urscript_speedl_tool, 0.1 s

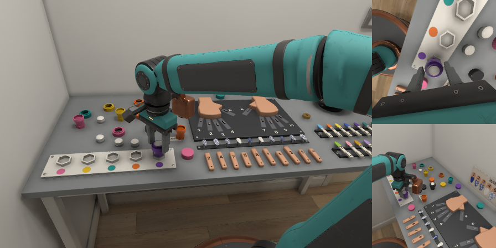R -61 470 539, 0 100 0, -76 1 65, 50. Camera 527, 3 59 81, 100 -5 0

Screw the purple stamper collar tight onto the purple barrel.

speedl(in_tool([0.000, 0.000, 0.000, -0.03, 0.00, -2.05]), a=5)
rq_move(140)
